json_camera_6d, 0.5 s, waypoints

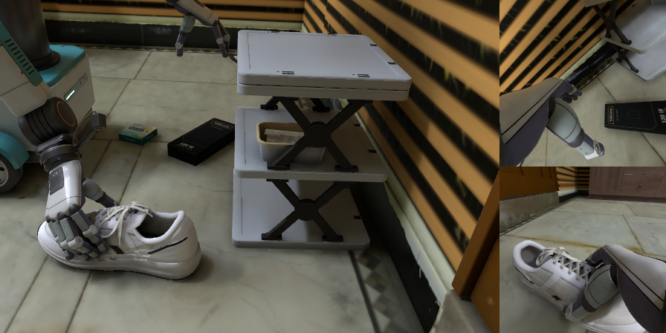R -242 112 711, 55 74 40, -7 51 -85, 76, tips 16 -4 123, 21 86 123, 4 89 123, -13 90 119, -28 100 99. L -118 -288 1048, -5 85 52, -100 -3 -5, 93, tips 15 10 122, 21 -103 119, 4 -105 123, -13 -106 119, -28 -102 98. Camera 528, 5 -86 -52
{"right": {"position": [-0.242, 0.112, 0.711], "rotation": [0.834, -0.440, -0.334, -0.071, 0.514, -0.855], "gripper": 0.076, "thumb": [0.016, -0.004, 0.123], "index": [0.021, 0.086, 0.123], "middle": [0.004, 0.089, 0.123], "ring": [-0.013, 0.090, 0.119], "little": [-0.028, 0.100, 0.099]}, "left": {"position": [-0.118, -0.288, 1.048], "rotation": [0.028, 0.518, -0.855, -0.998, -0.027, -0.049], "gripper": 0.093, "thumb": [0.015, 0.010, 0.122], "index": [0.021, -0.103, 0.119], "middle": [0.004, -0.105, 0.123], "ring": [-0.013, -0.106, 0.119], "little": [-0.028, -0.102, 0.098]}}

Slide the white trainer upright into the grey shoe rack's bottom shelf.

{"right": {"position": [-0.241, 0.093, 0.699], "rotation": [0.817, -0.463, -0.345, -0.071, 0.511, -0.856], "gripper": 0.060, "thumb": [0.017, 0.038, 0.119], "index": [0.021, 0.062, 0.122], "middle": [0.005, 0.078, 0.122], "ring": [-0.012, 0.084, 0.119], "little": [-0.028, 0.098, 0.100]}, "left": {"position": [-0.118, -0.288, 1.048], "rotation": [0.028, 0.518, -0.855, -0.998, -0.027, -0.049], "gripper": 0.093, "thumb": [0.015, 0.010, 0.122], "index": [0.021, -0.103, 0.119], "middle": [0.004, -0.105, 0.123], "ring": [-0.013, -0.106, 0.119], "little": [-0.028, -0.102, 0.098]}}
